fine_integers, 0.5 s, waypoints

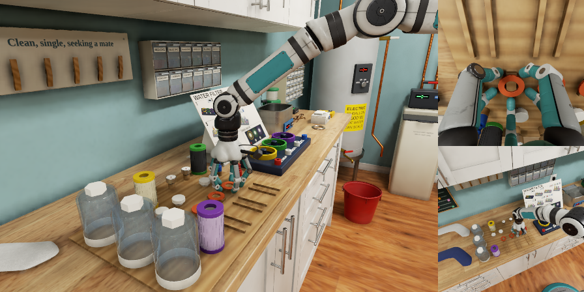R 673 342 24, 0 0 -100, 68 73 0, 57, tips 0 -36 147, 35 -11 147, 21 30 147, -22 29 147, -35 -11 147. Base. Camera 168 903 416, 66 -68 -33, -72 -69 -3
67317,34181,2442,11539,29206,-46,5694,0,-3614,14688,3483,-1108,14658,2127,3001,14676,-2156,2944,14685,-3474,-1145,14687,0,0,0

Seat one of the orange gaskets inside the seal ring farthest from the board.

67116,34217,2399,11531,29202,-32,4645,0,-3212,14587,3023,-992,14560,1832,2536,14579,-1872,2515,14591,-3005,-975,14590,-1,-1,0
